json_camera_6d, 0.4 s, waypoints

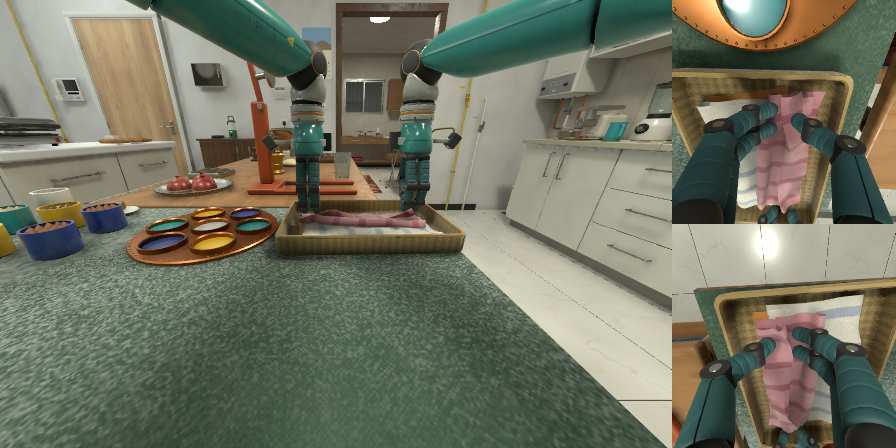R 147 -47 464, 0 94 35, 0 35 -94, 17, tips 0 -18 145, 12 17 147, -12 16 147. L -50 -42 459, 0 94 35, 1 -35 94, 14, tips 0 16 146, 12 -15 147, -12 -15 147. Base. Head 0 22. Camera 181, 0 -93 -38
{"right": {"position": [0.147, -0.047, 0.464], "rotation": [1.000, -0.006, 0.002, 0.004, 0.350, -0.937], "gripper": 0.017, "thumb": [0.000, -0.018, 0.145], "index": [0.012, 0.017, 0.147], "middle": [-0.012, 0.016, 0.147]}, "left": {"position": [-0.050, -0.042, 0.459], "rotation": [-1.000, 0.000, 0.006, 0.005, -0.349, 0.937], "gripper": 0.014, "thumb": [0.000, 0.016, 0.146], "index": [0.012, -0.015, 0.147], "middle": [-0.012, -0.015, 0.147]}, "base": [0.000, 0.000, 0.000], "head": [-0.002, 0.385]}

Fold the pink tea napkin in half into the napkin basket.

{"right": {"position": [0.147, -0.027, 0.472], "rotation": [1.000, -0.006, 0.002, 0.004, 0.350, -0.937], "gripper": 0.017, "thumb": [0.000, -0.018, 0.146], "index": [0.012, 0.017, 0.147], "middle": [-0.012, 0.017, 0.147]}, "left": {"position": [-0.050, -0.024, 0.465], "rotation": [-1.000, 0.000, 0.006, 0.006, -0.361, 0.933], "gripper": 0.014, "thumb": [0.000, 0.016, 0.145], "index": [0.012, -0.015, 0.147], "middle": [-0.012, -0.015, 0.147]}, "base": [0.000, 0.000, 0.000], "head": [0.000, 0.383]}
